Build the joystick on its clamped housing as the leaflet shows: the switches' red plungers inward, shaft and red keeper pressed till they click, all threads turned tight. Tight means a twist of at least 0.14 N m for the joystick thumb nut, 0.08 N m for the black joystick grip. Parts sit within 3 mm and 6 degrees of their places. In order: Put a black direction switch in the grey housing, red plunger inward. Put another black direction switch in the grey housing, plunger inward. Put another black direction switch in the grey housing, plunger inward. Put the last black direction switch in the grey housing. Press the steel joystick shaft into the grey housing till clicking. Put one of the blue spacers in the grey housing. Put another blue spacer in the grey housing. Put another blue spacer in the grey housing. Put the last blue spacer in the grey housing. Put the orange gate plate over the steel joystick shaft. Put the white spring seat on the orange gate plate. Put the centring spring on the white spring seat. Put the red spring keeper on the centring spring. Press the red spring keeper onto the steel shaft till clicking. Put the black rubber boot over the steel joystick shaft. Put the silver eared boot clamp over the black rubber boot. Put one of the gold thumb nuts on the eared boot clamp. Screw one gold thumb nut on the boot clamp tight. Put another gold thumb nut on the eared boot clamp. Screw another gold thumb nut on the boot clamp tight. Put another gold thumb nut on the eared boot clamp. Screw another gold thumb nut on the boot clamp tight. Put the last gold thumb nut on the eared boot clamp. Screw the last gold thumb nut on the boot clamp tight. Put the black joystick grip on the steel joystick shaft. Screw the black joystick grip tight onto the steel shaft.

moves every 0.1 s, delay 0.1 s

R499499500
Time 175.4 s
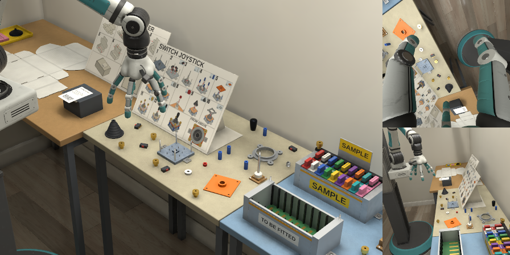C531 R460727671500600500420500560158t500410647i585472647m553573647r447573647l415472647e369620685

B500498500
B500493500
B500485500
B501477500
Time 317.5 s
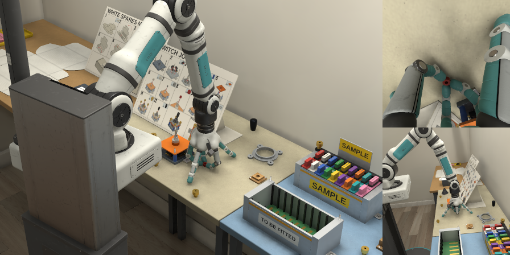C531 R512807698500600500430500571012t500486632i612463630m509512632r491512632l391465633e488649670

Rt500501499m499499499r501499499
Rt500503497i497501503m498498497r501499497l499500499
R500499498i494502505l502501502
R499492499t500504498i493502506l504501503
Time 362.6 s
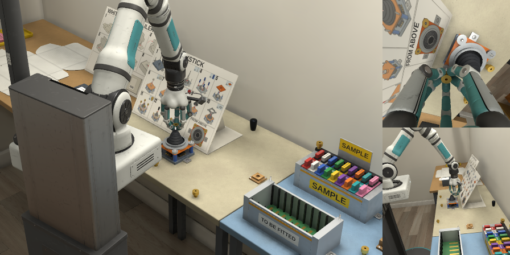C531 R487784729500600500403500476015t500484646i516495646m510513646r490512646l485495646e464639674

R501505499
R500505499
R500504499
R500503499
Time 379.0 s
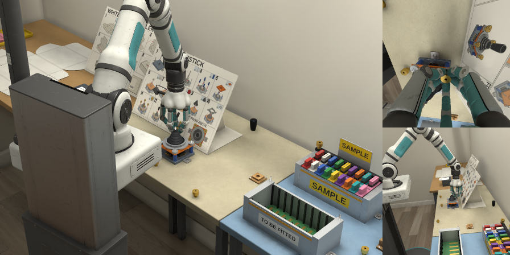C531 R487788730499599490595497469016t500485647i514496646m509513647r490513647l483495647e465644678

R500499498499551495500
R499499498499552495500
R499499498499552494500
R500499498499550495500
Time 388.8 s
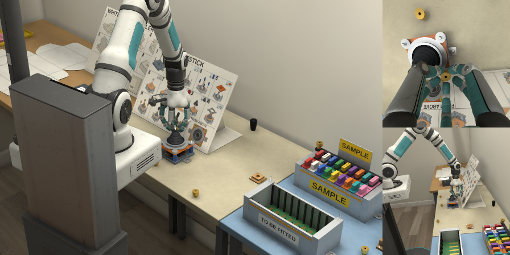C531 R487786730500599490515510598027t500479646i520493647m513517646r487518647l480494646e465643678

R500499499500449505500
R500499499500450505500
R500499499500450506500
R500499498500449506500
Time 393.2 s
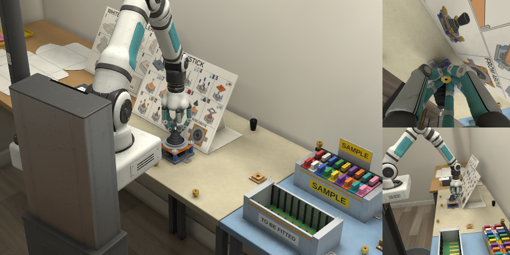C531 R487788730499599490571493430014t500485645i510489644m512509645r499516646l484499646e465644679

Rt500499500i500499500m501499500r501500500l500502500
Rm501500500r500501500l500501500
Ri501501500m500501500r499500500l500500499
R500499499t500500499i501501499m499501499r498500499l499499499
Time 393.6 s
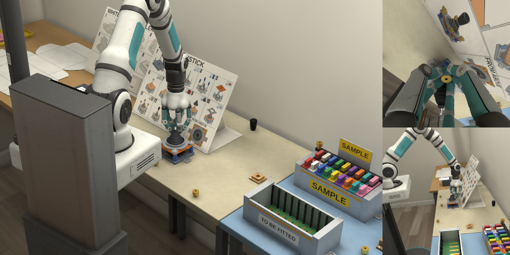C531 R487788729500599490570493429019t500483646i511487645m515509646r500518646l483501646e465644679

Rt500499499i502501499m499502499r497501499l498499499
Rt500496500i505501500m501506500r494503500l495496500
Ri506501501m500508500r491505500l495494500
Rt500496501i506501502m499507501r489501501l497494501
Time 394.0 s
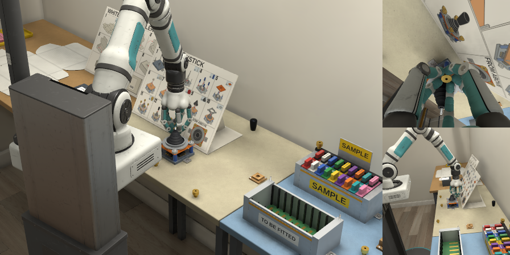C531 R487788729500599490570493429023t500481645i514488644m515513646r496520645l480499646e465644679

Ri506504502r493499501
Rt500498501r495499502
Rr495499502
Rr494499501l500499500
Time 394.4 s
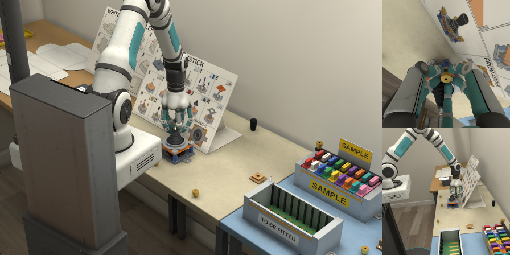C531 R487788730500599490570493429029t500477646i521492646m514518646r491520646l478494646e465644679

Ri501501500
Rt500499500m500501500r493499501l499499500
R499495498t500496500i505499500m502503500r490502501l496498500
R499488498i504499500r489503501
R493481497m502503500r490504501
R484477497501500500500r493504501
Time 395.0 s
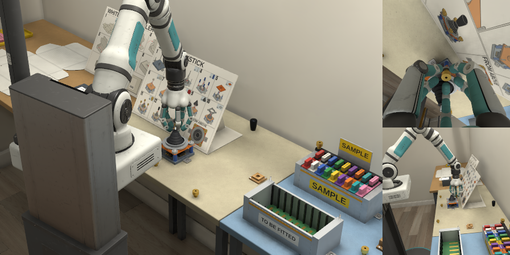C531 R486785730500599490570493429036t500474647i525492646m515521646r483519646l475492646e464641676

R469485497503499500500r496504501
R455498498504499500500r502501500
R447508497504499500500r505500500
R445512496504499500500r505499499
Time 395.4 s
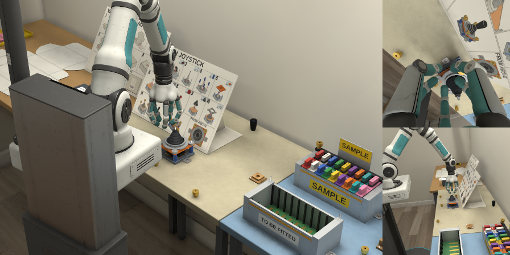C531 R470781729500600494571496430040t500473647i525492646m516522646r479523647l474491646e454636674

R446514494503499501500
R447515493503500501500r502499500
R452517494503500500500
R458519494
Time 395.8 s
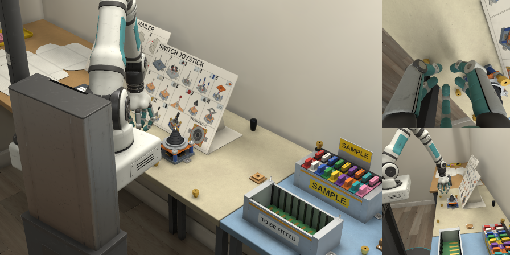C531 R447788728501600499572499430038t500473647i525492646m516522646r483522647l474491646e443638677

R473519495501499501500
R489516497
R499509498501500501500
R500503498
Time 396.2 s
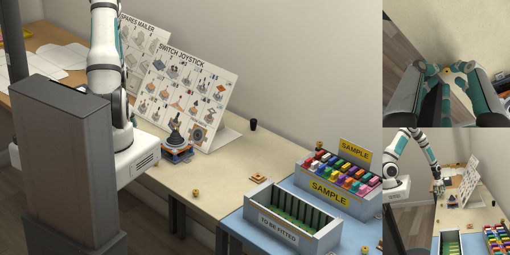C531 R437796726500600500572500431038t500473647i525492646m516522646r484522647l474491646e439642681

hold
R500499499
Rt500501500r501499500
R501502500t500503500i497501500m498497500r502497500l503501500
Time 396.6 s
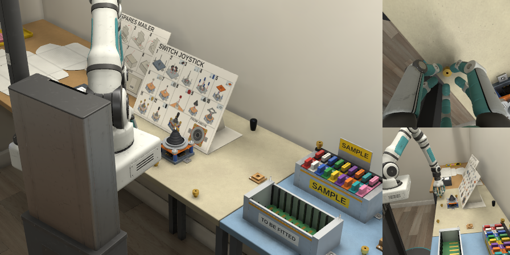C531 R437796726500600500572500431038t500473647i525492646m516522646r484522647l474491646e439642681

R502507500t500504498i495502498m497496498r504495497l505502498
R502511500t500501500i500500501m500500501r501499500l500501500
R501511499t500501500i499500500m499499500r501500500l501501500
R500507499t500504498i493502497m496494497r504495497l506502497
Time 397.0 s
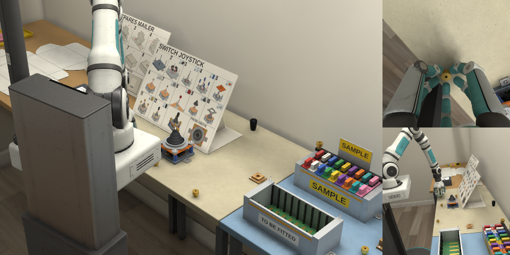C531 R437800727500600500572500431032t500476646i523492647m515520646r486519646l477493646e439645684

Rt500499500i499500500m500500501r500501500l499499500
Rt500501500i499501500m499499500r501499500l501500500
R501499498t500505498i492503496m495493496r505493497l508502497
Rt500498501i502500501m500501500r498502501l497499501
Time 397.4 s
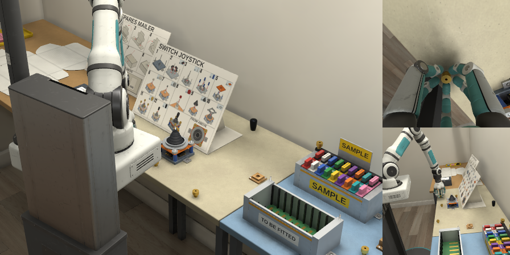C531 R437801727500600500572500431025t500479645i519494645m512517645r489516645l480493645e439645684

Rt500500502i500500502m499499502r499500502l499500502
R500499499t500501502i505498503m500501503r497504503l495499503
Rm499498501r499502501l498499501
Rt500505500m497496500
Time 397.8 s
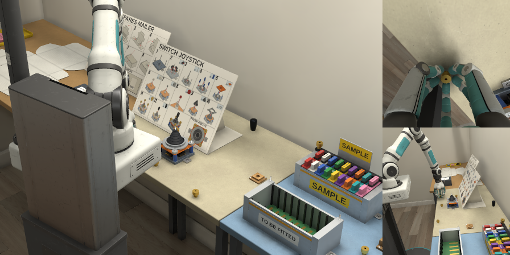C531 R437801727500600500572500431025t500480647i521493647m511516647r487518647l478493647e439645684

Rt500505500m497495500
Rt500505500l499500500
Rt500501499i497501499m499498498r501498499l502501499
Rt500503497i493502496m496494495r504494497l506502497
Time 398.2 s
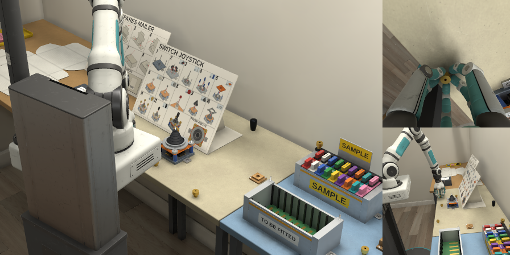C531 R437801727500600500572500431020t500484647i521493647m509513647r487518646l477493646e439645684

Rt500504497i491503496m495493495r505493497l508503497
Rt500505497m496494497
R501494499500499500500t500506498m496494497r503495498l505502498
R501487499500497500500t500506497i497501499m495494496r503495497l506502498
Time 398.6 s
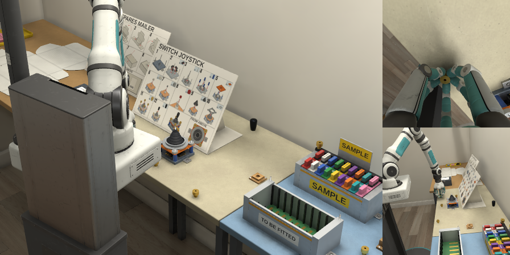C531 R437801727500600500572500431017t500484646i514495644m509511646r489515645l481494645e439645684

R506480497500485500500
R513477495500470500500
R517479495500460500500t500507496i496501497m494493495r504494496l507502496
R518483494500456500500t500508496i495501497m494492495r505493496l508502496
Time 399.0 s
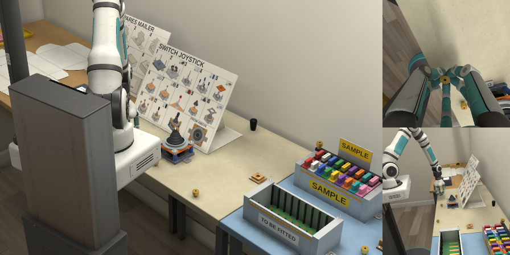C531 R441793726500600500590500457016t500484646i514496644m509511646r489515645l481494645e441640679

R519487493500455500500t500509496i493502497m493491494r505492495l510502495
R519489494500454500500
R519491493500454499500i494501497
R519492493500454499500i494501496l509503495
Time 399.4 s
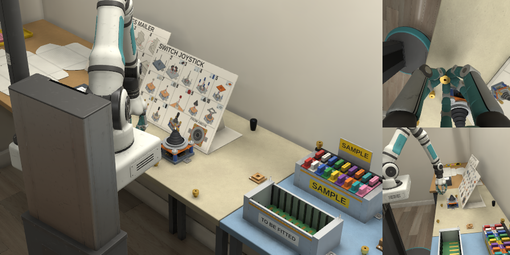C531 R450787723500600500595500533016t500484646i513496644m509511646r490515645l482494645e446635674

R519493493500454500500
R518493493500454500500
R517493494500454500500
R515494494500453499500
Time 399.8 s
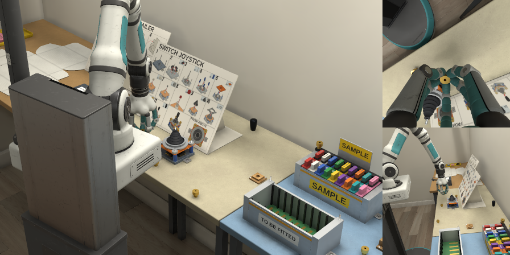C531 R457785721500600500558500581016t500484646i513496643m509511646r490515645l482494645e450633671

R515494494500452499500
R514494495500451500500
R513495495500451500500
R511496495500452499500
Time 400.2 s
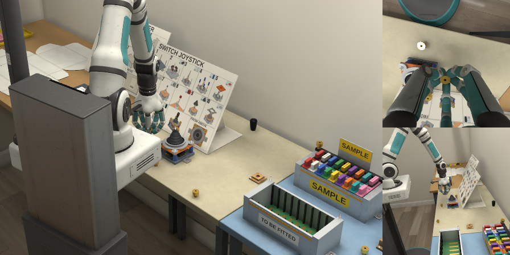C531 R464782718500600500480500598016t500484646i513496643m509511646r490515645l482494645e453632668

R510496496500452499500
R508497496500452500500t500509495i493501496m493492494l509502495
R507497496500452500500
R506498497500452500500
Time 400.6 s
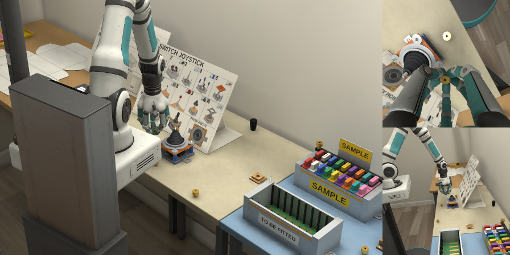C531 R468782717500600500426500567016t500485646i513496643m509511646r490515645l482494645e455631667

R506498497500452499500
R505498497500452499500
R504498497500454500500
R504499497500455500500
